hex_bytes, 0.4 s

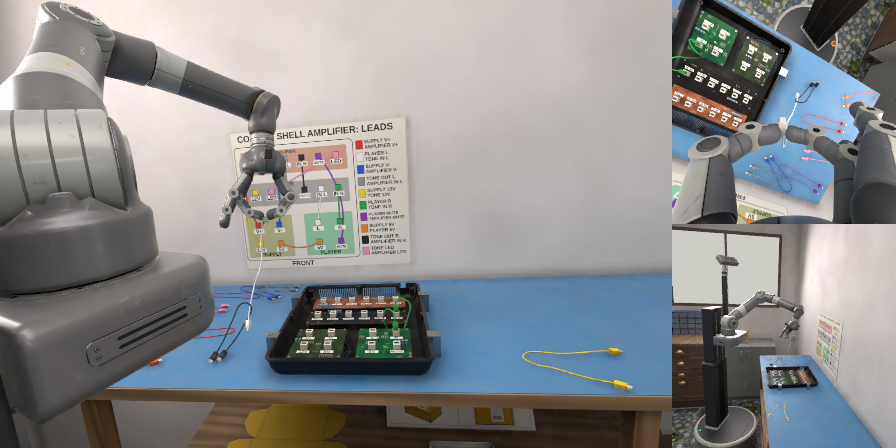R -185 145 885, -2 96 -28, -96 -10 -27, 4, tips 0 -16 158, 30 94 176, 0 12 160, -30 94 176. Base. Camera 437, -2 19 98, 100 8 0

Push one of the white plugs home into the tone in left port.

7E97F67FA800800800FFF800800800800800800800800800800800800800800800
